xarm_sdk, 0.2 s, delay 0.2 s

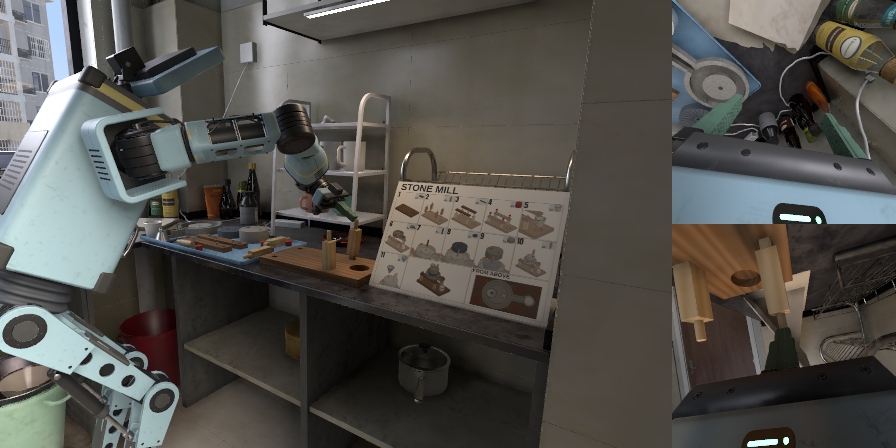R 598 -390 155, 10 -85 -52, 99 12 0, 0. L 462 530 280, 39 14 -91, 57 74 36, 110. Base. Camera -278 -1169 363, 71 68 -19, 70 -72 1
right.set_servo_cartesian([597.6, -390.2, 154.5, -179.9, 58.3, 96.8])
right.set_gripper_position(0)
left.set_servo_cartesian([461.6, 529.5, 280.2, 158.4, 12.3, 137.9])
left.set_gripper_position(850)
base.move(0.0, 0.0, 0.0)

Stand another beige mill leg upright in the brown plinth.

right.set_servo_cartesian([597.4, -392.3, 131.1, -179.7, 58.3, 96.9])
left.set_servo_cartesian([461.9, 529.3, 279.9, 158.4, 12.3, 137.9])
